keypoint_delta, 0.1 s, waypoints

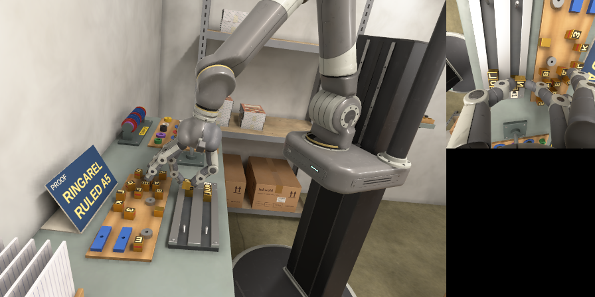R -48 387 672, -16 99 -1, -99 -16 -4, 16, tips 0 -22 175, 30 98 174, 0 18 177, -30 103 173. Base. Camera 463, 5 39 92, 99 -13 0

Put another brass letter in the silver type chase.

R511518492484498499512502501t500511496i500497502m500484494r500496501 B499500500
